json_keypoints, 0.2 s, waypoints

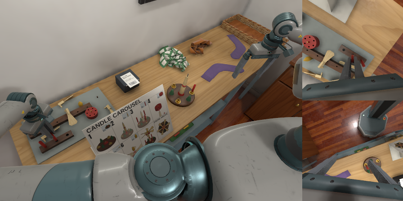R 501 -327 325, 0 0 -100, 0 100 0, 128. L 415 640 104, 0 0 -100, -93 38 0, 12. Base. Camera -1 299 885, 57 -17 -80, -18 -98 9
{"right": {"points": [501.7, -326.3, 445.3, 501.3, -400.5, 325.4, 501.4, -252.5, 325.2]}, "left": {"points": [415.1, 640.5, 224.0, 400.2, 646.1, 104.0, 429.6, 634.2, 104.0]}, "base": [0.0, 0.0, 0.000]}

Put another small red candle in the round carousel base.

{"right": {"points": [500.9, -326.5, 445.6, 500.7, -400.7, 325.7, 500.8, -252.7, 325.5]}, "left": {"points": [421.6, 626.3, 282.7, 407.9, 631.1, 162.7, 434.6, 620.5, 162.7]}}
